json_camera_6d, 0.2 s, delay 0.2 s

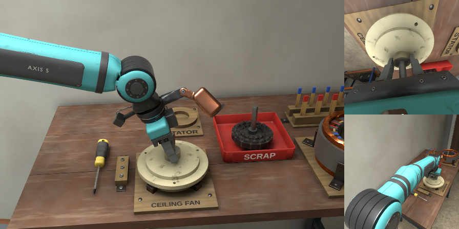R 0 94 885, 36 76 54, -14 -53 84, 41. Camera 639, -3 -84 -53
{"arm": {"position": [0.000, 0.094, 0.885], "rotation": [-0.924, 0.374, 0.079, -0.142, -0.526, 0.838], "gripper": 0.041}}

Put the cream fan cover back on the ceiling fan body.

{"arm": {"position": [0.000, 0.094, 0.885], "rotation": [-0.924, 0.374, 0.078, -0.142, -0.526, 0.839], "gripper": 0.060}}
